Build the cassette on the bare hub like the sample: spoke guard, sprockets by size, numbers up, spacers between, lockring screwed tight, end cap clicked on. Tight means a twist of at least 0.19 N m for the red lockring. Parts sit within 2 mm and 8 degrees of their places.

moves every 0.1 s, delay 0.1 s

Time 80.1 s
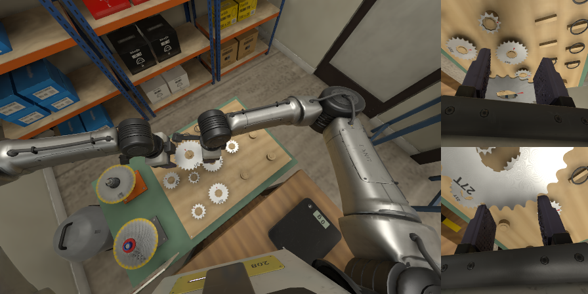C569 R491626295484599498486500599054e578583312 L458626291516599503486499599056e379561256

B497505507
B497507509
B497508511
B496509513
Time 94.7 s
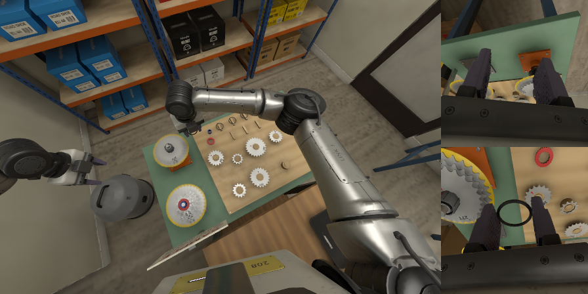C569 R475627319500600500588499547040e555585312 L399624276518598501497500600055e357564202

hold
hold
hold
hold
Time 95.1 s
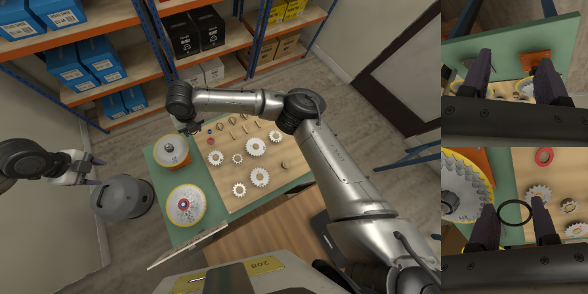C569 R474627319500600500588500547040e556585312 L399624275517598500497500600055e358564202

hold
hold
R492501496
R482502490500501500500
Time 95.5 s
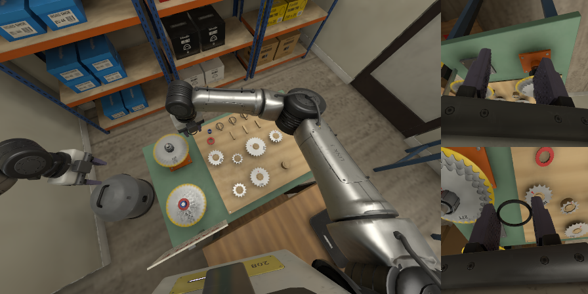C569 R474627319500600500588500547040e556585312 L399624275517598500497500600055e358564202

R469504484
R462505480500501500500
R457505477500502500500
R458506477
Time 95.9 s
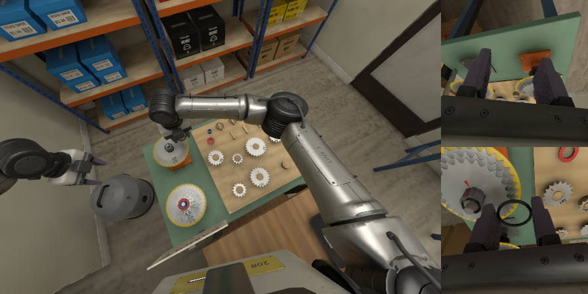C569 R462629312501600500589499546040e545586310 L399624275517598500497500600055e358564202

R467509482500501501500
R479512489
R491515495
R497515498
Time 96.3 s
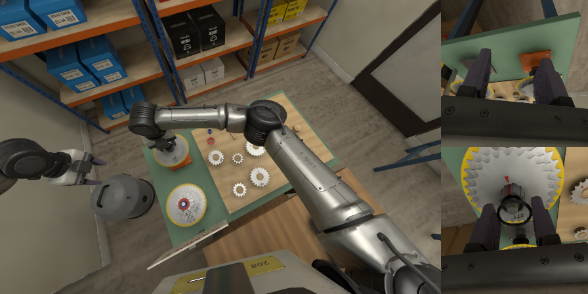C569 R450632306500600500590500544040e532588305 L399624275517598500497500600055e358564202

R500510500
hold
hold
hold
R500501500e500497501
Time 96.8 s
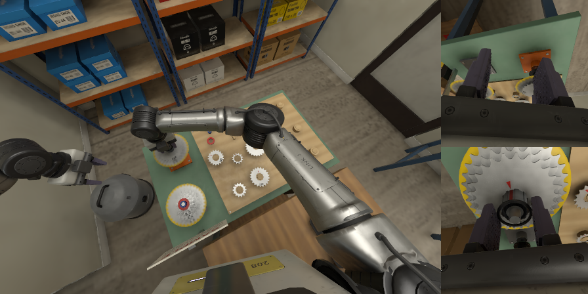C569 R449636305500600500590500544040e531590304 L399624275517598500497500600055e358564202

R500503500
R500504501
R501504500
R501503500
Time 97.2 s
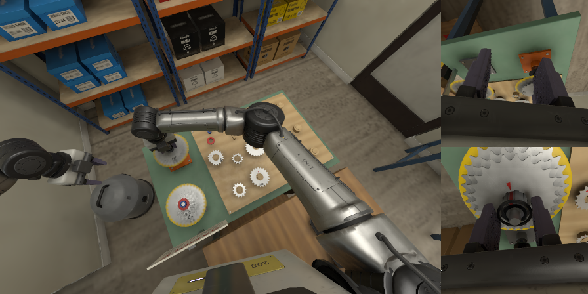C569 R449637306500600500590500544040e531590304 L399624275517598500497500600055e358564202

R500503500
hold
R500501500
hold
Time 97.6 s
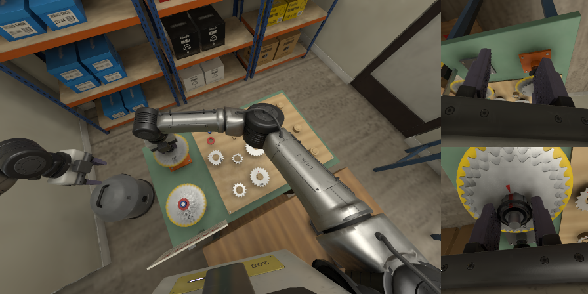C569 R449638305500600500590500544040e531591304 L399624275517598500497500600055e358564202

hold
R500504500
R500508500
R500511500
R500510500500501500511
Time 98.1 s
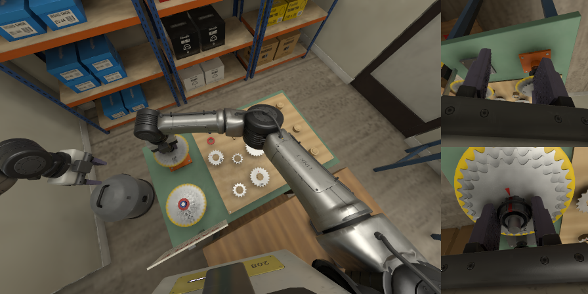C569 R449640305500600500590500544040e531591304 L399624275517598500497500600055e358564202

R500506500
hold
hold
hold
